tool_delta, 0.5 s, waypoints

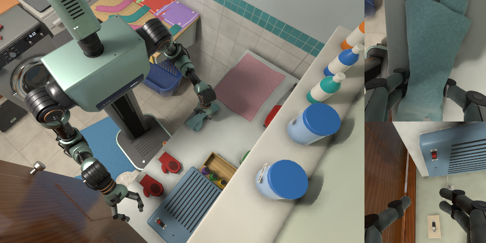R -200 924 -33, 50 64 -58, 76 0 65, 45, tips 0 -32 145, 12 31 146, -12 30 146. L 122 1145 491, 0 100 0, 79 0 -62, 25, tips 0 22 145, 12 -20 147, -12 -20 146. Base. Camera 2033, 0 93 37, 100 0 0

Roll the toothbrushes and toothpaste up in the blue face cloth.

R500500500500500500501t500500500i500500500m500501500 L500503464500500500485t500491497i500509497m500507498 B500500500
